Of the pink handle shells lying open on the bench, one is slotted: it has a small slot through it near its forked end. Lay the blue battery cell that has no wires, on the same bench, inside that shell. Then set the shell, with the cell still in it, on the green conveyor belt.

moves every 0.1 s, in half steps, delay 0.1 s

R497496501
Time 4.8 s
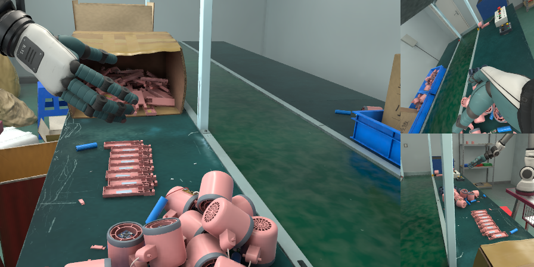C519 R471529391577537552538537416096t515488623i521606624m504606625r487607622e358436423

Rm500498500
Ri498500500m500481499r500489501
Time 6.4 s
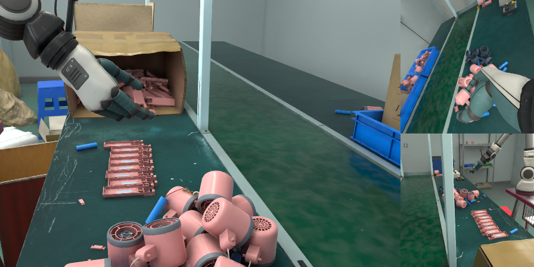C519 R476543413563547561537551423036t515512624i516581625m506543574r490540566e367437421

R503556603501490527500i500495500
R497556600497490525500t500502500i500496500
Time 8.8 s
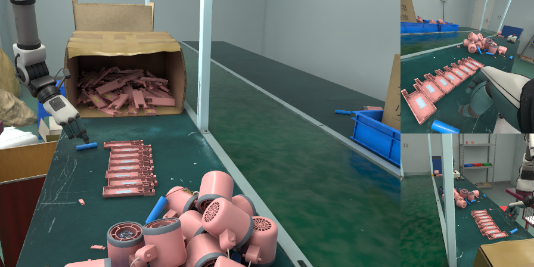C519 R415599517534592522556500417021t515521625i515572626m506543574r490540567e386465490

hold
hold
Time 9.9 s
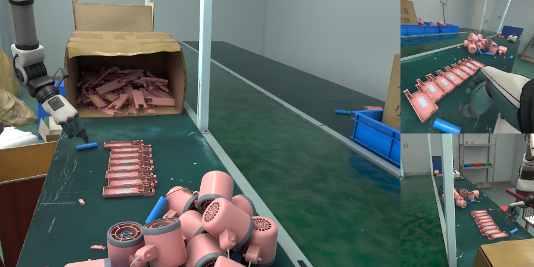C519 R415598518537590524556500417020t515522625i515572626m506543574r490540567e385466493

R484534554522500468500
R489542537515500478500
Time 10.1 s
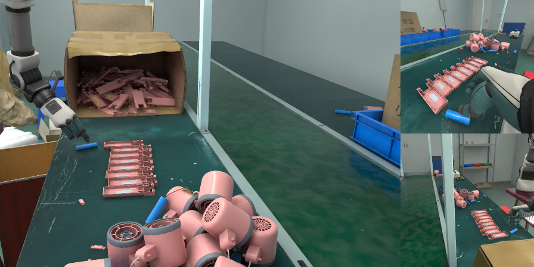C519 R414601526546583531556500417020t515522625i515571626m506543574r490540567e381471500

R493544519508500488500
R497528505
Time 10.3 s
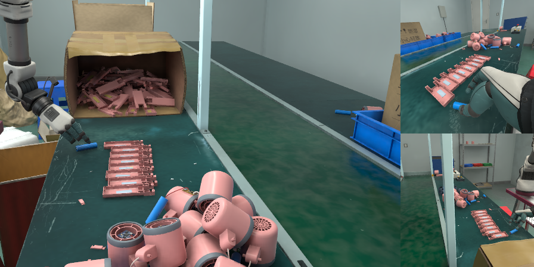C519 R413605530553577536556500417020t515522625i515571626m506543574r490540567e377478506

R497510501
hold
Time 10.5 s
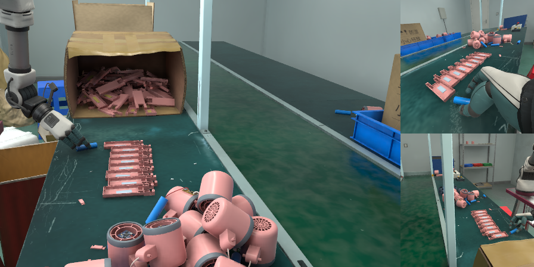C519 R412609531555575536556500417020t515522625i515571626m506543574r490540567e377482509

hold
Rt500502500i500498500
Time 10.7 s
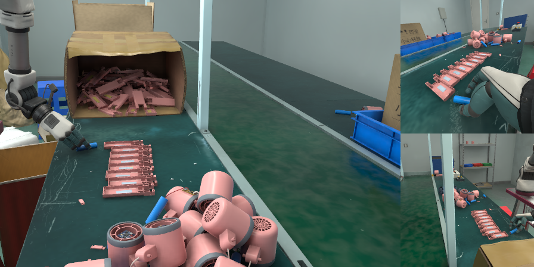C519 R412609531555575537556500417020t515522625i515571626m506543574r490540567e377482510

R499500497t500507499i500494499m500500499r500500498
R499506497502498501500t500502500i500498500m500500501r500500499
R499508497m500500501
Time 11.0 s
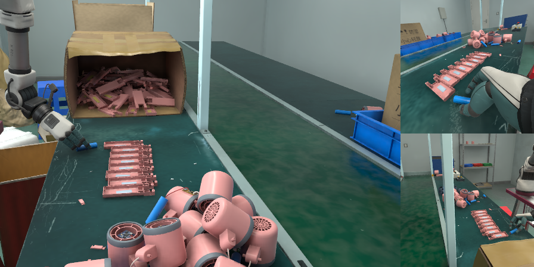C519 R412609531555575537556500417017t515524625i515569625m506543574r490540566e377482510

R499508497r500500501
R498508499
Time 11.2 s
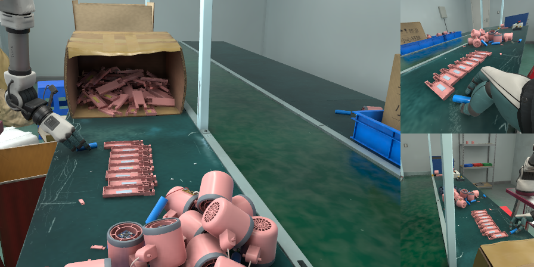C519 R412611531554575538557501418015t515526625i515569626m506543574r490540565e377483510

R500508500
R498496499
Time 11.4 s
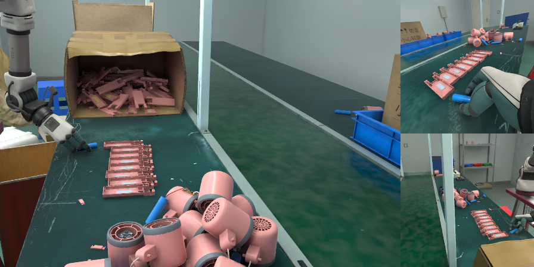C519 R412611531554575538557501418016t516525625i516569626m506543574r490540566e377483511

R500496500t498499500i499500500
hold
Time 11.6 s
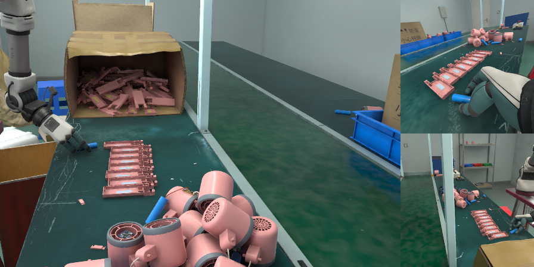C519 R412611531554575538557501418016t516525625i516569626m506543574r490540566e377483511

hold
hold
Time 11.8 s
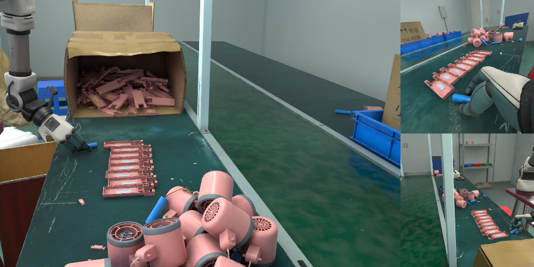C519 R412611531554575538557501418017t515525625i515569626m506543574r490540566e377483511

hold
Rt500506500i500494500
R498496499
Rt500506500i500494500
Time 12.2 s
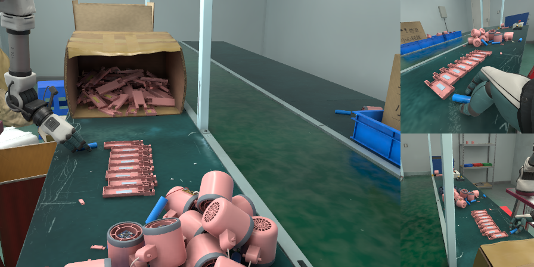C519 R412611531554575538557501418013t515527625i515567626m506543574r490540566e377483511

Rt500505500i501493500
Rt500505500i501494500
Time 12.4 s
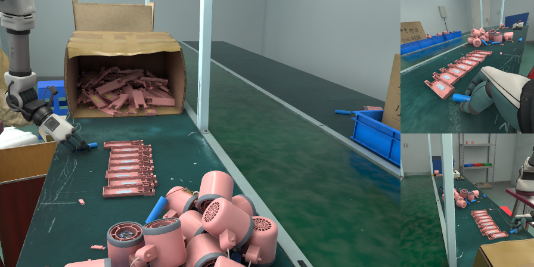C519 R412611531554575538557501418008t515530625i515563626m506543574r490540566e377483510

Rt499503500
Rt500505498i500495498m500500499r500500499
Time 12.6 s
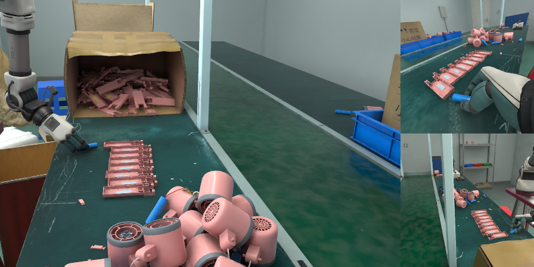C519 R412611531554575538557501418006t515531625i516561626m506543574r490540566e377483510

Rt501509497i501491497m500500497r500500497
R498494499t501513496i501488496
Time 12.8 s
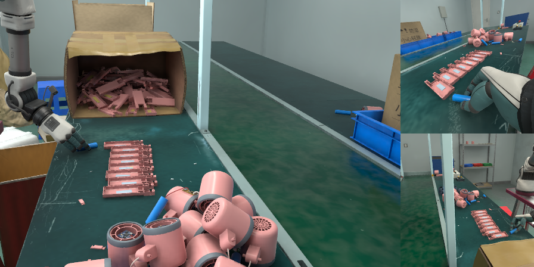C519 R412611531554575538557501418006t515531625i516561626m506543574r490540566e377483510

R500476496500502500500i502489496m500500497r500500497
R506456487t501513496i502488496m500500497r500500497
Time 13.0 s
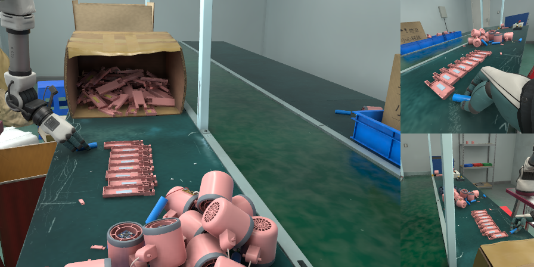C519 R412611531554575537557501418005t515532625i515560626m506544572r490540564e377483510

R522444468502506496500m500500497
R536442446503512495500m500500497r500500497
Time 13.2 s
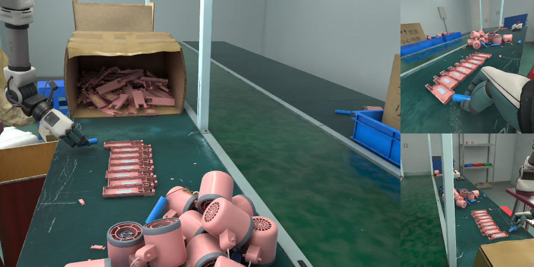C519 R413606529554575537556501417005t515532624i516560626m506544570r490540562e377480508

R547452427503516495500
R553470419501516494500m500500497r500501497
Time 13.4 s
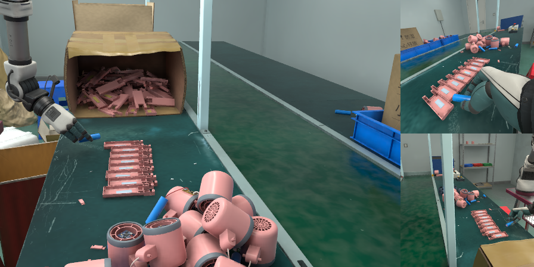C519 R418600523558574535552500414005t515532624i516560626m506544568r490540560e378474503

R558482414501516494500
R558490414502518492500m500500497r500501498
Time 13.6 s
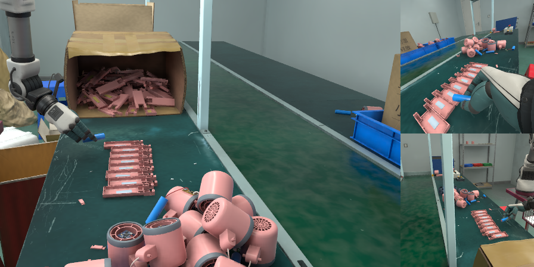C519 R424598514561572532547500412005t515532624i516560626m506544567r490541558e380471500

R558496414503518493500
R558500414503518493500m500500497r500501498
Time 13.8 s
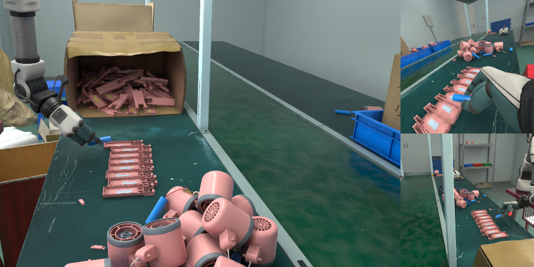C519 R430597506565571529541499409005t515532624i516560626m506544565r490541557e383470498

R558502414502520492500
R558504414502518492500
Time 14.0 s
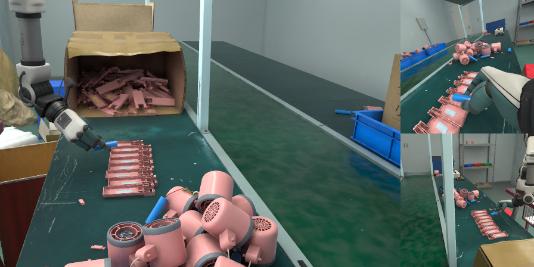C519 R437597497568569526535500406005t515532624i516560626m506544564r490542556e387470496

R559510413503518495500t502512496m500501499r500501500
R558512414503516495500
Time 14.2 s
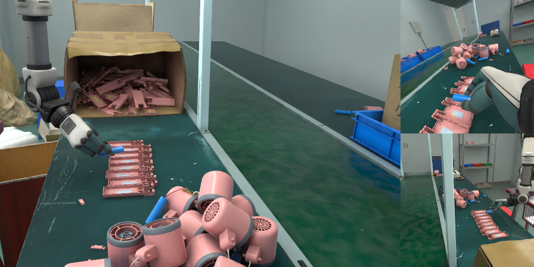C519 R443598488571567522529500404005t515532624i516560626m506544563r490542556e391472495

R549514428501514494500
R539516441500510496500
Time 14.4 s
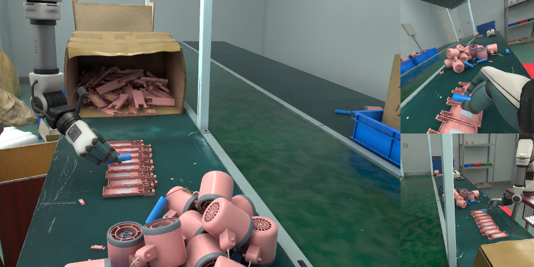C519 R449600479574565518524500403005t515532624i516560626m506545562r490543556e397473494

R521510464501506498500
R507502486
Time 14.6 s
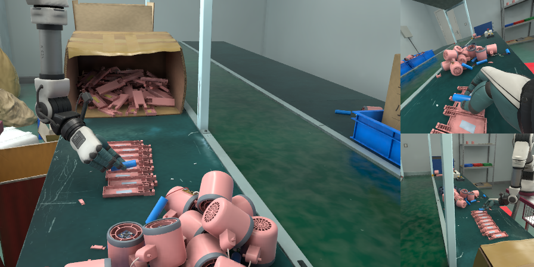C519 R453602474575564516521500402005t515532624i516560626m506545562r490543556e401476494

hold
hold
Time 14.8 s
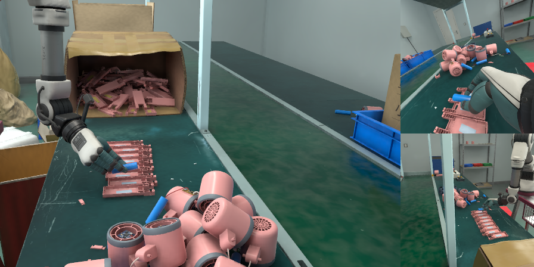C519 R453602473575564516520500402005t515532624i516560626m506545562r490543556e402477493

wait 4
R499514502
R499530502
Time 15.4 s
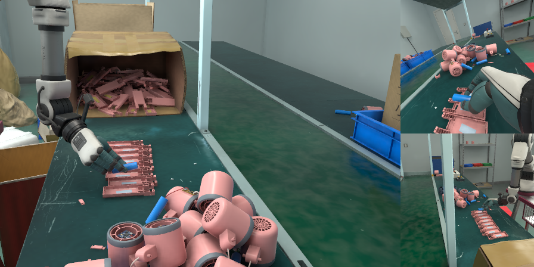C519 R453602473575564516520500402005t515532624i516560626m506545562r490543556e402477493

R497532501
R496522500
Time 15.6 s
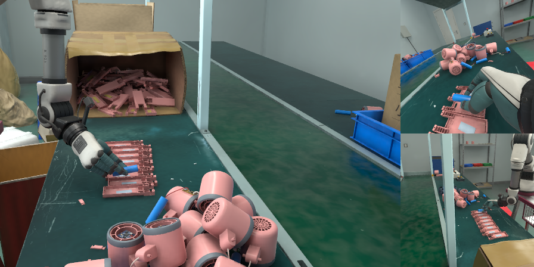C519 R453605473575564516520500402005t515532624i516560626m506545562r490543556e403480495

R486510498500498500500
R474502494
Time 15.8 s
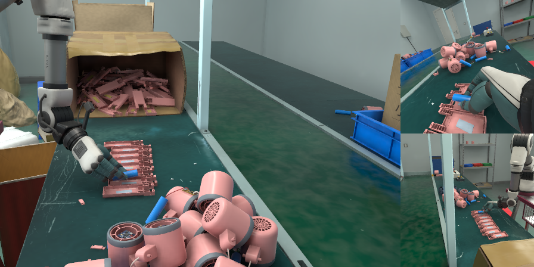C519 R453608473575564516520500402005t515532624i516560626m506545562r490543556e404483497

R456498490
R448498489
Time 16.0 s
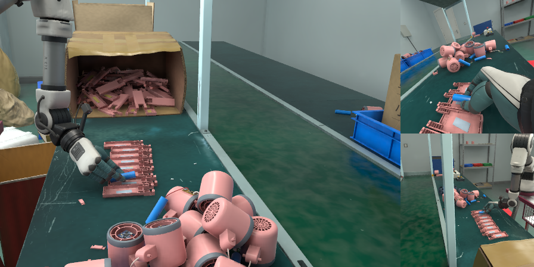C519 R452608473575564516521500402005t515532624i516560626m506545562r490543556e404483498

R443498489
R443498489
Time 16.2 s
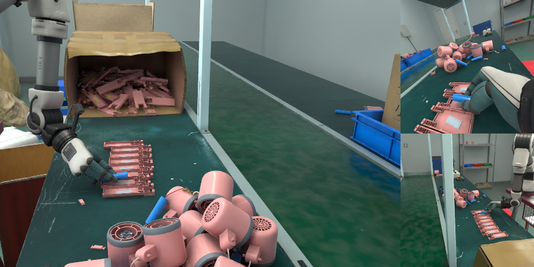C519 R446608472575564516521500402005t516532624i516560626m506545562r490543556e402484500

R451498491
R462496491
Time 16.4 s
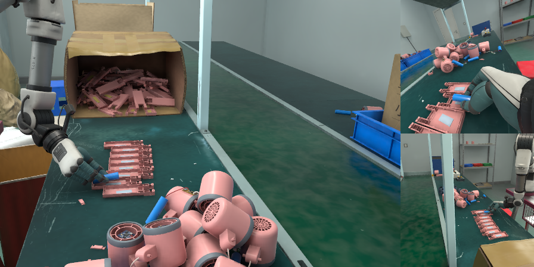C519 R440608471575564516521500402005t516532624i516560626m506545562r490543556e400484502

R481496493
R493498497
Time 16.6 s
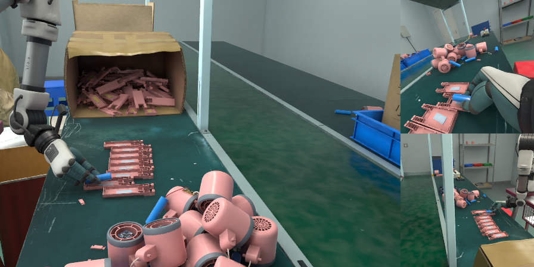C519 R436608470575564516521500402005t516532624i516560626m506545562r490543556e398485503

R498498499
hold
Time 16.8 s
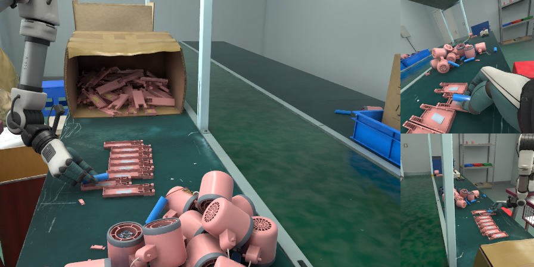C519 R435608469575564516521500402005t516532624i516560626m506545562r490543556e398485503

Rt501509498i501491497
Rt500503499i500497499
